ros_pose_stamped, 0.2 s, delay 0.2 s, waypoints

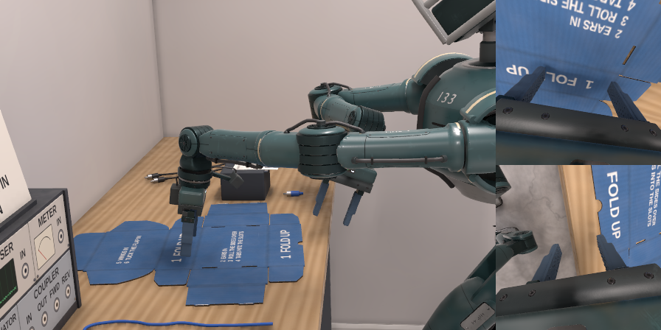R 327 -79 47, 36 8 -93, 93 -1 36, 58. L 624 10 36, 16 1 -99, -1 100 1, 101. Base. Camera 426 1420 595, 5 -96 -28, -100 -4 -5
right_pose: {position: {x: 0.3266, y: -0.0791, z: 0.0475}, orientation: {x: 0.692, y: 0.697, z: 0.159, w: 0.102}}
right_gripper: {position: 0.0577}
left_pose: {position: {x: 0.6245, y: 0.0105, z: 0.0361}, orientation: {x: -0.005, y: 0.997, z: 0.006, w: 0.079}}
left_gripper: {position: 0.1010}
base: {forward: 0.0000, left: 0.0000, turn_left: 0.000}

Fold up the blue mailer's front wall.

right_pose: {position: {x: 0.3247, y: -0.0778, z: 0.0445}, orientation: {x: 0.691, y: 0.698, z: 0.159, w: 0.104}}
left_pose: {position: {x: 0.6346, y: 0.0053, z: 0.0059}, orientation: {x: -0.005, y: 0.996, z: 0.007, w: 0.092}}
base: {forward: -0.0004, left: -0.0004, turn_left: 0.000}
